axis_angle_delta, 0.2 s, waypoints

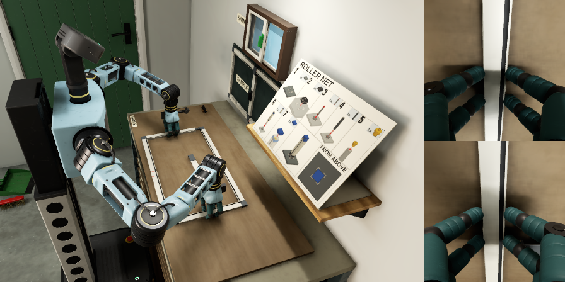R 432 -300 26, 0 -1 -100, -3 100 -1, 20, tips 19 -19 130, 19 18 130, -19 17 130, -19 -19 130. L 417 235 26, 0 0 -100, 4 -100 0, 21, tips 18 19 130, 19 -18 130, -19 -18 130, -19 18 130. Base. Camera 122 -1026 937, 30 74 -60, 94 -34 6

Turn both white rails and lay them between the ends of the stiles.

right position: 0.1 0.1 -0.3; rotation: 0.51 0.49 0.70 0.4; gripper: 2.7; thumb: 0.0 -0.4 0.0; index: 0.0 0.4 0.0; middle: 0.0 0.4 0.0; ring: 0.0 -0.4 0.0
left position: 0.0 0.1 -0.1; rotation: -0.24 0.20 0.95 0.2; gripper: 2.6; thumb: 0.0 0.3 0.0; index: 0.0 -0.4 0.0; middle: 0.0 -0.4 0.0; ring: 0.0 0.4 0.0
base: 0.0 0.0 0.0
